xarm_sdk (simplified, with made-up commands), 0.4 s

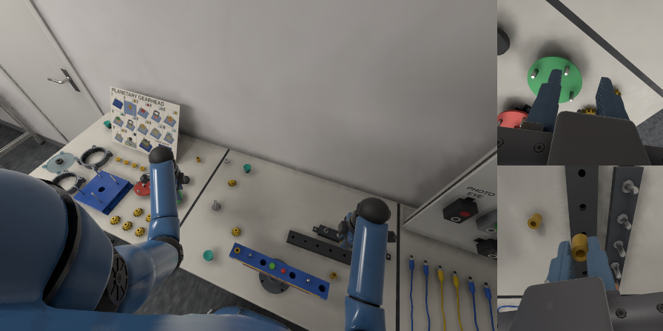R 466 -200 142, 0 0 -100, 99 11 0, 18. L 468 453 117, 0 0 -100, -92 -40 0, 40. Base. Camera 101 24 908, 59 20 -78, 32 -95 0
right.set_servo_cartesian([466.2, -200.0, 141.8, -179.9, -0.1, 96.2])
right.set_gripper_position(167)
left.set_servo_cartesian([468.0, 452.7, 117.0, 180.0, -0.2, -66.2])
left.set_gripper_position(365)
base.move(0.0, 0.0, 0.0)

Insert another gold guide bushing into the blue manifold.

right.set_servo_cartesian([466.7, -199.5, 141.9, -179.9, -0.1, 96.2])
right.set_gripper_position(77)
left.set_servo_cartesian([468.5, 452.7, 116.7, 179.9, -0.2, -66.2])
base.move(8.5, 103.7, -9.4)
